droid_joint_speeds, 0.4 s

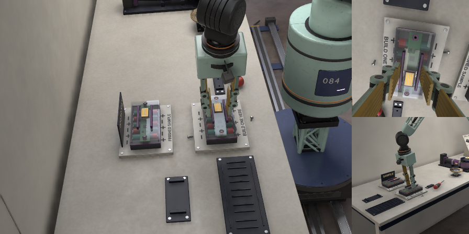R joints 43 29 115 -10 44 145, 460 -451 79, -18 0 -98, 0 -100 0, 43. Torso joints 39. Camera 1418 -556 933, -74 -1 -68, 4 100 -6

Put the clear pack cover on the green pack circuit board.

[0.01, 0.01, 0.00, 0.00, -0.01, -0.01, 0.81, 0.000]
